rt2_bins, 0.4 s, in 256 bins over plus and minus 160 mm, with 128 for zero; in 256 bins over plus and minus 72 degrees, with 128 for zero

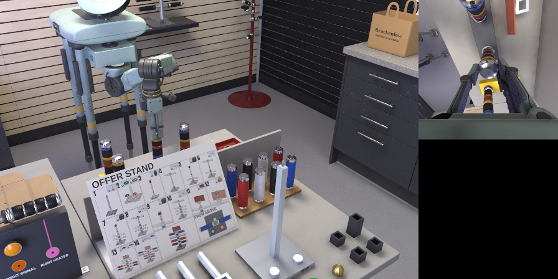R 813 -79 194, 0 0 -100, 98 -22 0, 36. Base. Camera 2045 -603 918, -74 45 -50, 53 85 -1

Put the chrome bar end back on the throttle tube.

0 128 128 128 128 128 37 195 128 128 128
